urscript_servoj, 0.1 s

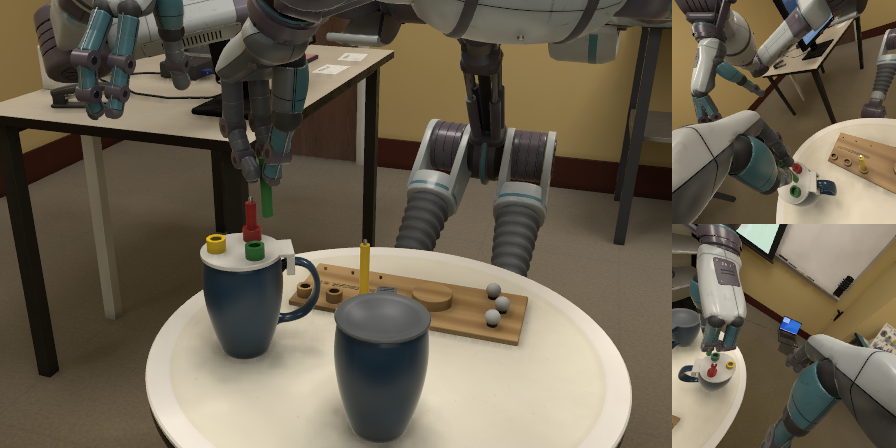R joints 98 58 -37 130 -117 103 -126, 645 -254 280, 0 0 -100, 100 0 0, 119, tips 21 -13 152, 30 130 154, 6 130 155. L joints 133 26 -90 89 127 -74 -60, 694 -74 227, 0 1 -100, 49 87 1, 0, tips 21 -49 153, 34 -70 155, 9 -69 154. Torso joints 280. Camera 1346 269 474, -85 -35 -40, -38 93 1
servoj([1.7177, 1.0108, -0.6386, 2.2675, -2.0410, 1.7946, -2.2044]) # right
rq_move(0) # right
set_thumb([0.021, -0.013, 0.152]) # right
set_index([0.030, 0.130, 0.154]) # right
set_middle([0.006, 0.130, 0.155]) # right
servoj([2.3192, 0.4594, -1.5649, 1.5607, 2.2194, -1.2894, -1.0444]) # left
rq_move(255) # left
set_thumb([0.021, -0.049, 0.153]) # left
set_index([0.034, -0.070, 0.155]) # left
set_middle([0.009, -0.069, 0.154]) # left
set_torso([0.280])

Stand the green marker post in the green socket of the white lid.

servoj([1.7242, 1.0090, -0.6359, 2.2668, -2.0367, 1.7990, -2.2041]) # right
servoj([2.3259, 0.4378, -1.5766, 1.5076, 2.2111, -1.2761, -1.0374]) # left
set_thumb([0.022, -0.053, 0.152]) # left
set_index([0.034, -0.067, 0.154]) # left
set_middle([0.009, -0.067, 0.154]) # left
set_torso([0.278])
